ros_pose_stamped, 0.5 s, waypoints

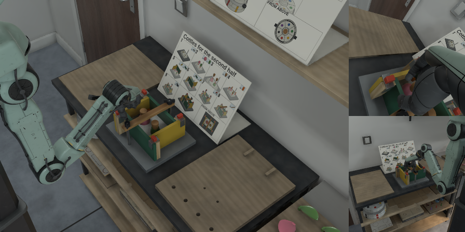R 478 17 155, 2 1 -100, 88 47 2, 20, tips 18 32 147, 20 90 150, 8 52 90, -13 48 79. Camera -315 -942 1434, 51 46 -73, 67 -75 0
pose: {position: {x: 0.4777, y: 0.0165, z: 0.1554}, orientation: {x: 0.513, y: 0.859, z: 0.011, w: 0.004}}
gripper: {position: 0.0197}
thumb: {thumb_x: 0.0181, thumb_y: 0.0323, thumb_z: 0.1470}
index: {index_x: 0.0198, index_y: 0.0897, index_z: 0.1496}
middle: {middle_x: 0.0080, middle_y: 0.0525, middle_z: 0.0897}
ring: {ring_x: -0.0133, ring_y: 0.0484, ring_z: 0.0794}

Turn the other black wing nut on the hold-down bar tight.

pose: {position: {x: 0.4727, y: 0.0212, z: 0.1938}, orientation: {x: 0.507, y: 0.862, z: 0.017, w: 0.014}}
gripper: {position: 0.0288}
thumb: {thumb_x: 0.0195, thumb_y: 0.0216, thumb_z: 0.1488}
index: {index_x: 0.0198, index_y: 0.0911, index_z: 0.1496}
middle: {middle_x: 0.0080, middle_y: 0.0526, middle_z: 0.0892}
ring: {ring_x: -0.0133, ring_y: 0.0486, ring_z: 0.0788}
